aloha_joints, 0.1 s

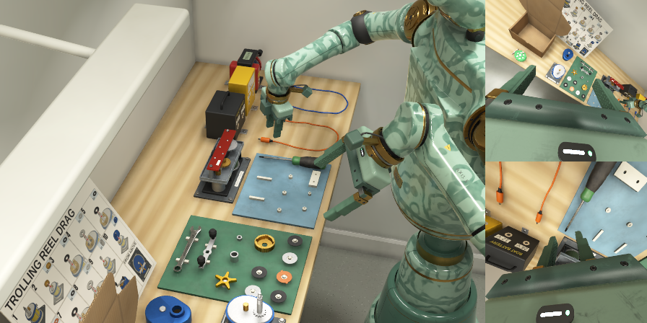R joints 24 61 -40 103 82 -100 43, 386 -411 126, 6 -14 -99, -33 93 -15, 35. L joints 64 79 -26 136 118 -104 -90, 391 306 518, 66 -18 -73, -2 -98 22, 110. Torso joints 472. Base. Camera 636 1298 1396, -7 -77 -63, -99 10 -1
[1.123, 1.380, -0.451, 2.382, 2.060, -1.813, -1.565, 1.00, 0.418, 1.065, -0.706, 1.803, 1.438, -1.751, 0.757, 0.32, 0.472, 0.000, 0.000, 0.000]

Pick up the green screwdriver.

[1.123, 1.380, -0.451, 2.382, 2.060, -1.813, -1.565, 1.00, 0.334, 1.132, -0.710, 1.896, 1.350, -1.615, 0.420, 0.34, 0.472, 0.000, 0.000, 0.000]
